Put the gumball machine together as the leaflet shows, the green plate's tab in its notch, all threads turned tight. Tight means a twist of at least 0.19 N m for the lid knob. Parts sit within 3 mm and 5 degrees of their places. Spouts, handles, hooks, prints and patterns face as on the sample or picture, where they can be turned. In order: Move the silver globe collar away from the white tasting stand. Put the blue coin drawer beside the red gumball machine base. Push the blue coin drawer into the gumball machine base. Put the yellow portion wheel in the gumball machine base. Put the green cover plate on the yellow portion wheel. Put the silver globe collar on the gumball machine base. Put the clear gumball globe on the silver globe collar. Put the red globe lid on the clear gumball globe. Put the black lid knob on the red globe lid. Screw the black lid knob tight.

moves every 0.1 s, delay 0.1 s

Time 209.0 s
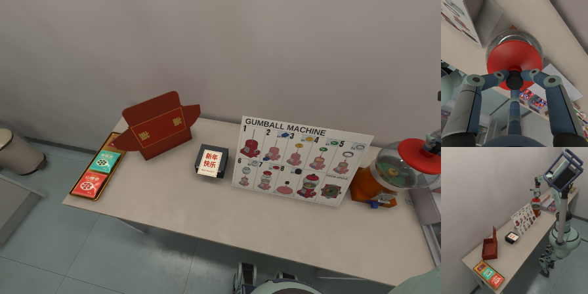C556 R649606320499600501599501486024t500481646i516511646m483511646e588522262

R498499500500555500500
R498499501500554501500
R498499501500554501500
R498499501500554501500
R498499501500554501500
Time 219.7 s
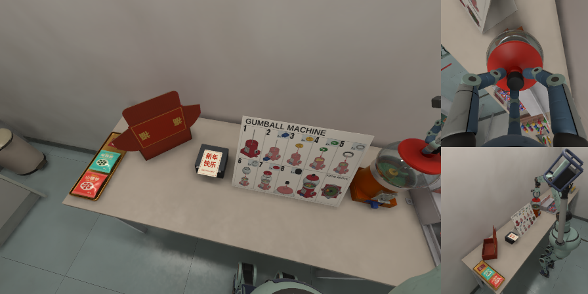C556 R649606320499600501590500543034t500475647i522513647m479512647e588522262

R500500500500446500500
R500500500500446499500
R500500500500446499500
R500500500500446499500
R500500501500447500500
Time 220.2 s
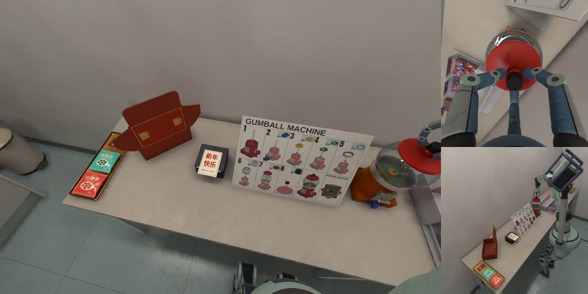C556 R649606320499600501511499599035t500475646i522513647m478512647e588522262

R500500500500447500500
R500500500501447500500
R500500500501446499500
R500500500500447499500
R500500500500446499500
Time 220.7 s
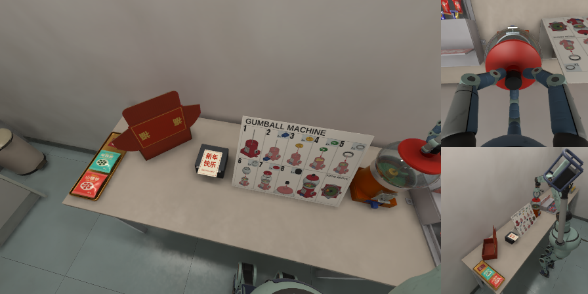C556 R649606320499600501422498562034t500475646i522513647m478512647e588522262

R500500500501447500500
R500500500501447500500
R500500500500447499500
R500500500500451499500
R500500500500469500500
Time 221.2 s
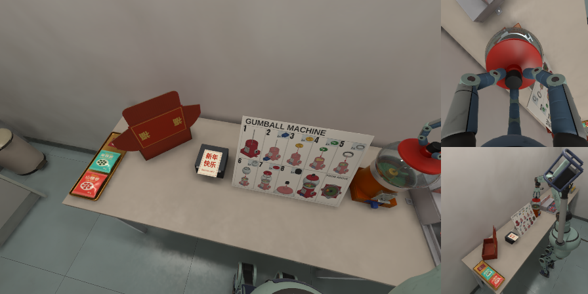C556 R649606320499600501405499468035t500475646i522513647m478512647e588522262

R500500500500489500500
hold
hold
R500500500500504500500t500504500i496497500m505498500
R500500500500510500500
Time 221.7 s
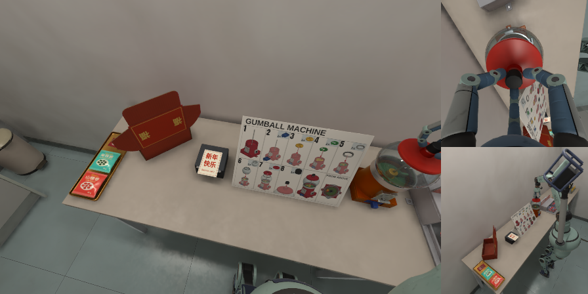C556 R649606320499600501413499451034t500475646i522513647m478512647e588522262

R500500500500528500500t500504500i496497500
R500500499500545500500t500499500i498499500m504497500
R500500499500552501500i500500499m504497500
R500500500500555501500t500503499i496498499m503498499
R500500500499555501500t500511496i489494495m511493494
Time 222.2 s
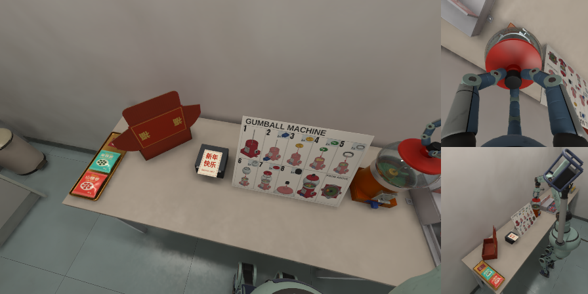C556 R649606320499600501402498519028t500475647i518510646m483511648e588522262

R500500500499554501500t500517493i482490490m517488489
R500500499499554500500t500518492i481489489m520486487
R500500499499554500500i483489490
R500499499500554501500t500516493
R500499499500554501500m519485487
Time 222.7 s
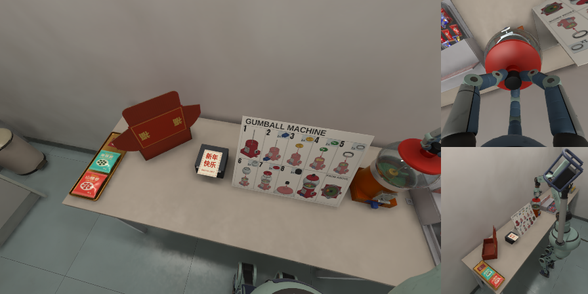C556 R649606320499600501466499594023t500478646i515509645m484511647e588522262

R499500498500555501500
R499499498499556501500
R499499498499555501500
R498500498499554501500m518483487
R498499498500554501500
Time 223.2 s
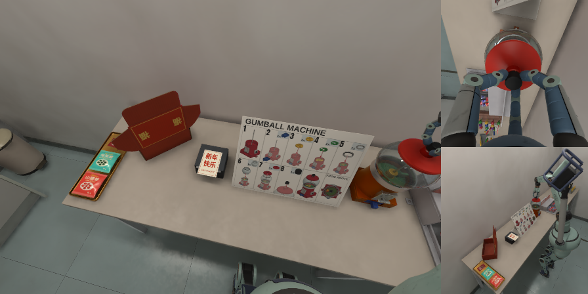C556 R649607320499600501564500577024t500479646i515510646m484512647e588522262

R498499498500554501500
R497499498499555501500
R497499499499555501500
R497499499499555501500
R497499499500554501500
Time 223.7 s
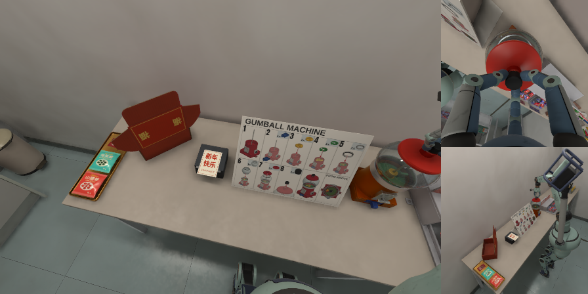C556 R649607320499600501599501485024t500479646i515511646m484512646e588522262

R497499499500555501500i483487489m517482487
R496499500500555501500
R496499500499554501500
R497499501499555501500
R497499501500555501500
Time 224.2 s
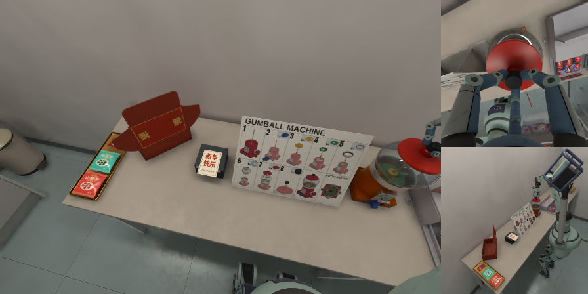C556 R649607320499600501538501408024t500479646i516509646m485511646e588522262

R497499501500555500500
R497499502499555500500m516482488
R498499502500551501500
R498499502500531501500
R498499502500511500500
